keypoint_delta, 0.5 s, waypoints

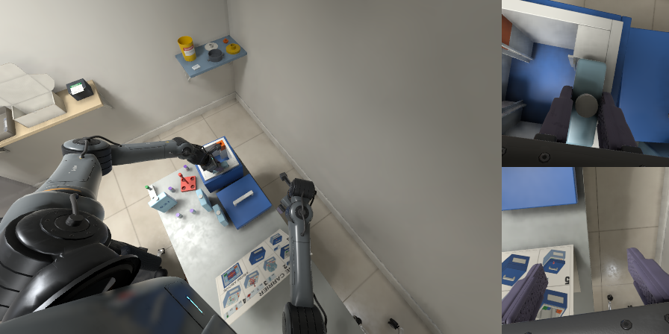R 166 780 190, -1 100 3, 78 -1 63, 94. L -173 879 417, 33 93 18, 49 0 -87, 32. Base. Camera 1072, 0 91 42, 100 0 0

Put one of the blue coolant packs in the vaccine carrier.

R500500500 L500505501506500489494500510 B500500500
